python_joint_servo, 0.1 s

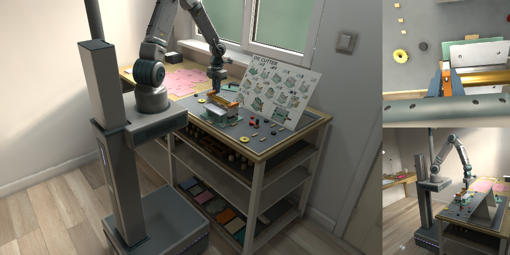R joints -25 30 -29 126 29 30 -25, 460 0 141, 0 -1 -100, -1 -100 1, 15. Torso joints 587. Base. Camera -490 -985 738, 53 67 -52, 78 -63 -2
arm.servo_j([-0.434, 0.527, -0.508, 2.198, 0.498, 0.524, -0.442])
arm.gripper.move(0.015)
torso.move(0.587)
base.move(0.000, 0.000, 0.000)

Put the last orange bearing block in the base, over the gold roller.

arm.servo_j([-0.415, 0.547, -0.486, 2.200, 0.518, 0.501, -0.459])
arm.gripper.move(0.000)
